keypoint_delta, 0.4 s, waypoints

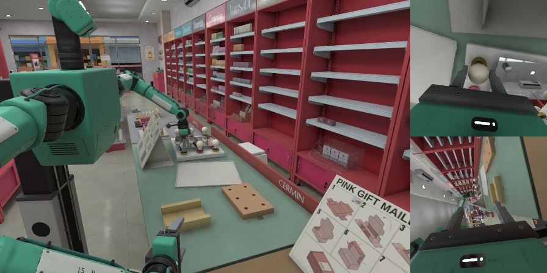R -72 435 524, 18 16 97, 1 99 -16, 74. L -144 531 1467, 0 100 0, -21 0 98, 51. Base. Camera 618, -1 30 95, 100 2 0

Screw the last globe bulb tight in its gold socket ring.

R500500500499500499499500500 L499493500499500509501500491 B500500500
